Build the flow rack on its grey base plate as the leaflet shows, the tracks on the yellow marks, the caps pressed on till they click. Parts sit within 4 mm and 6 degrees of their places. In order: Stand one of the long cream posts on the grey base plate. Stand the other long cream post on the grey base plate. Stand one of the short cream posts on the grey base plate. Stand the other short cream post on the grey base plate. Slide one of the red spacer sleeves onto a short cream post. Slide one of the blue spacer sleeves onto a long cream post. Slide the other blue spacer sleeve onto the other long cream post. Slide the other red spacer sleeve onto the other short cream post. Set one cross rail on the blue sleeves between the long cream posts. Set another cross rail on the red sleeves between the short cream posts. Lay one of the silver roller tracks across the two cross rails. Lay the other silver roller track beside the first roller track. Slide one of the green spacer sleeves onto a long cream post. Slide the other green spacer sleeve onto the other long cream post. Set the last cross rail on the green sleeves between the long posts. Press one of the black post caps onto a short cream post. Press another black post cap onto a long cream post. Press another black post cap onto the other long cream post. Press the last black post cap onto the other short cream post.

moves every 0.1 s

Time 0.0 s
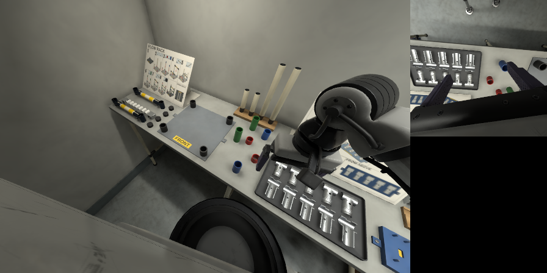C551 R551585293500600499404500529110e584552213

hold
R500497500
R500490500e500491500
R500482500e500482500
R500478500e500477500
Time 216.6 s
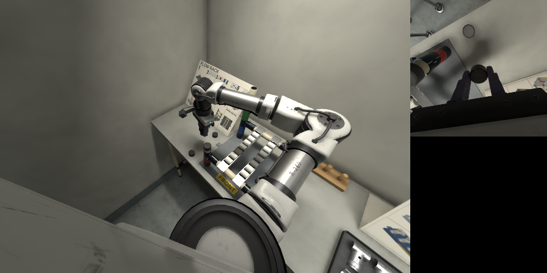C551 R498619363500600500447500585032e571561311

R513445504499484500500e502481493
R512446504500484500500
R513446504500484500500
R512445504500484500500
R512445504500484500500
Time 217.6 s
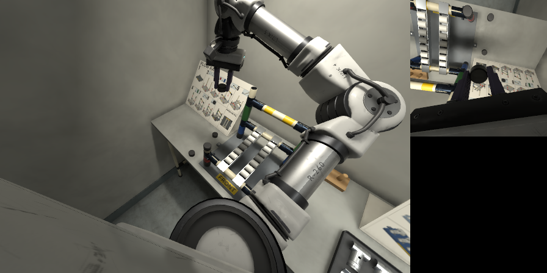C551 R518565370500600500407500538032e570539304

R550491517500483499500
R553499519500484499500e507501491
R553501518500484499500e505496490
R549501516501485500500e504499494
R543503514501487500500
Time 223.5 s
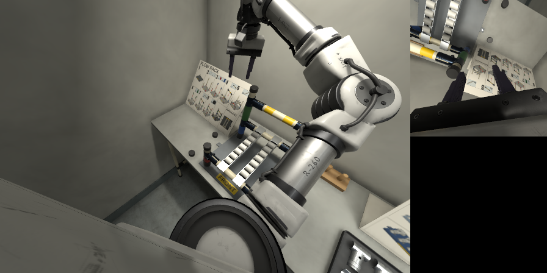C551 R530562382500600500402500521054e567537306

R477530501499511500500
R486543500499511500500
R491550500500511500500
R493552500500511500500
R493552500500511501500
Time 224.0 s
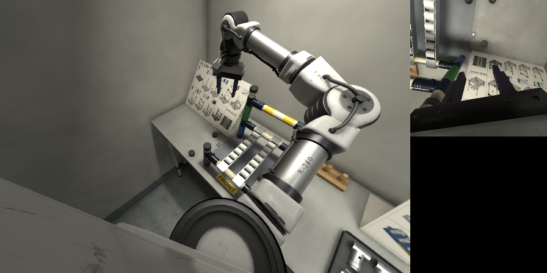C551 R522584382501600499409501541054e569545309

R493552500500511501500
R493552500500511500500
R493552500500512500500
R492552500500512500500
R492552500500511500500
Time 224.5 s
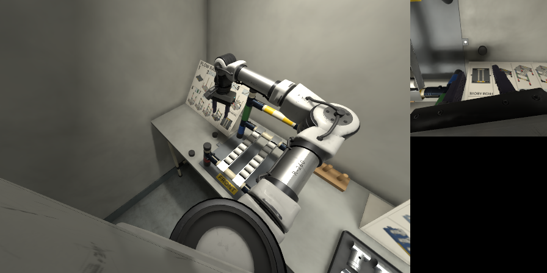C551 R518612382500600498420501560054e571557311

R492552500500511500500
R493550500500511500500
R494541500501509500500
R496529500501506500500
R498515500
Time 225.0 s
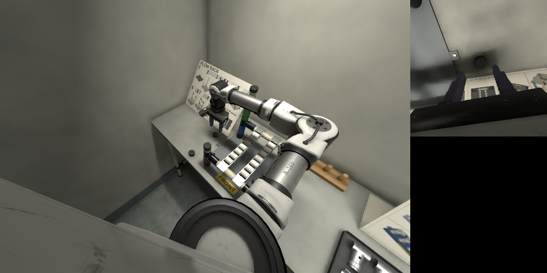C551 R515634382500600498431502572054e571568313

R499505500500501500500
hold
hold
R501509501500500501500
R501519501
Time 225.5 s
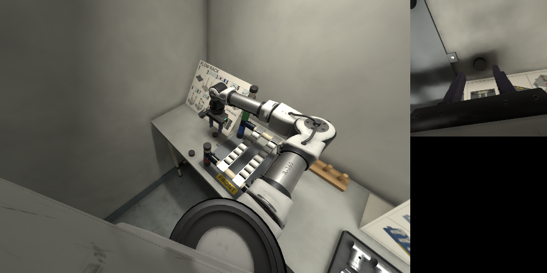C551 R514638383500600498432501573054e570569313

R500524502
R499523502501500500500
R500520500
R500515500
R500509500
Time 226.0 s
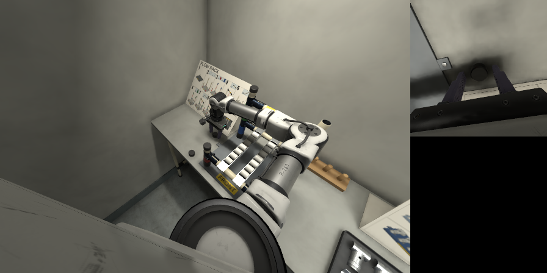C551 R515649383500600499432500574054e570575314

hold
hold
R500500500500500500468
hold
R500500500
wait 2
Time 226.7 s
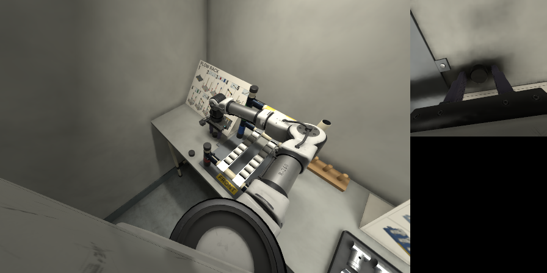C551 R514650383500600499432500574043e570575314

hold
hold
hold
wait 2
R500485500
R501469498
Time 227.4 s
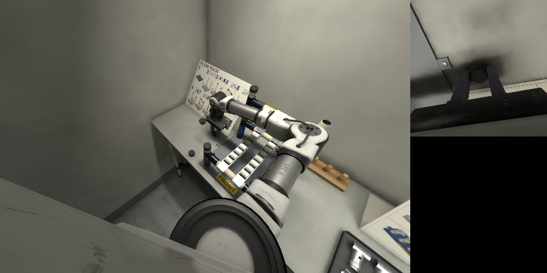C551 R514646383500600499432500573033e570574314

R503458493500499500500
R506455488500498500500
R509453484500497500500
R510452481499496500500
R510451479499496500500
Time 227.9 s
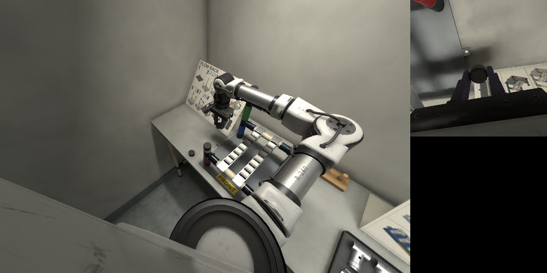C551 R518624376500600500429500571033e575561307

R510451478499496500500
R511451478499496500500
R511451479499496500500
R511451480500496500500
R511452479500496500500
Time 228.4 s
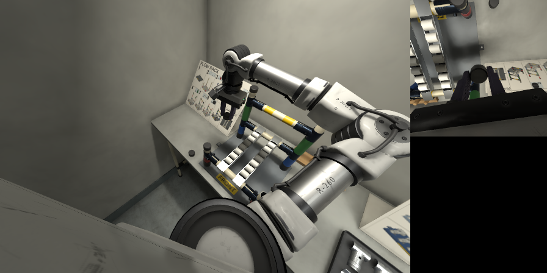C551 R524595364500600500423500564033e580548295

R511452478499496500500
R513453478499496500500
R519457476500496500500
R526463473500495500500
R534473470499495500500
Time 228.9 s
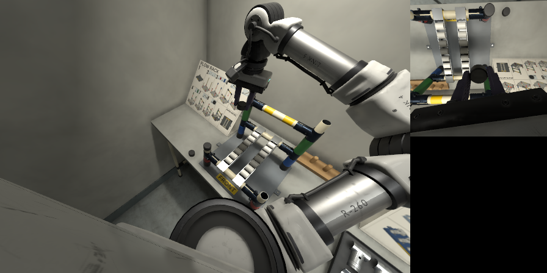C551 R534572351500600500418500558033e583540282

R539482470499496500500
R543491471499496500500e511499456
R546496472499496500500e508496452
R548498474500496500500e506500456
R550498478500496500500e502497459
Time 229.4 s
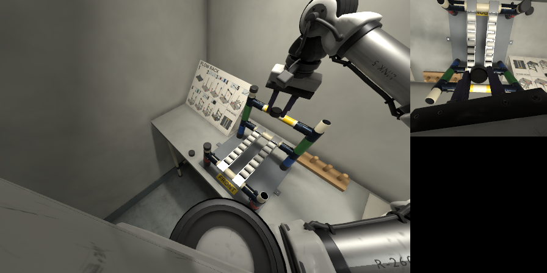C551 R555568337499600499415500552033e589540259

R552497484500496499500e500497468
R552495489500496499500e501502479
R553494493500496500500e502505488
R553493496499496500500e497493491
R548494498500496499500e496490494
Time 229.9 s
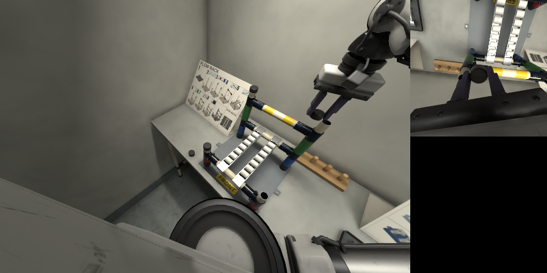C551 R586565331498600499410499545033e588540247

R539497499500497499500e499498498
R526507500500498499500e502505500
R513514501
R505511501
R501504500
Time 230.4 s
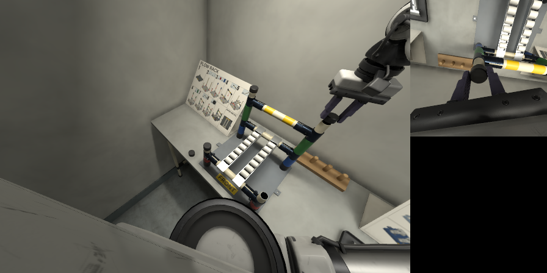C551 R595569331499600499409500542033e589541247

hold
hold
hold
R499502500
R499504500
R500505500
